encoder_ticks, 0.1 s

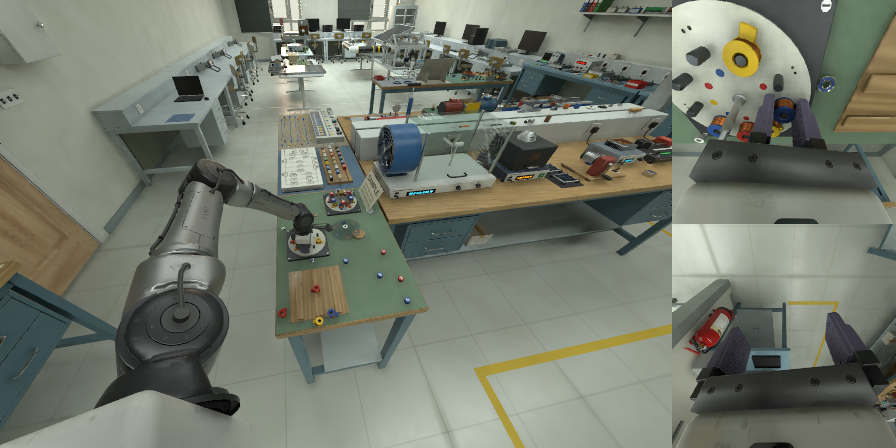R joints 10 112 4 107 115 -96 17, 363 -513 478, 0 0 -100, 0 100 0, 94. L joints 61 90 -107 83 97 -45 150, 283 678 33, -1 -1 -100, -35 -94 1, 25. Torso joints 463. Base. Head 69 45. Camera 189 77 752, 25 67 -70, 93 -36 0
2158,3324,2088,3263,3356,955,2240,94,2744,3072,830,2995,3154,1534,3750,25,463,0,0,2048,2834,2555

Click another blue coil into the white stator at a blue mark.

2158,3326,2089,3260,3357,952,2238,94,2732,3054,820,2980,3160,1556,3750,0,462,0,0,2048,2834,2555
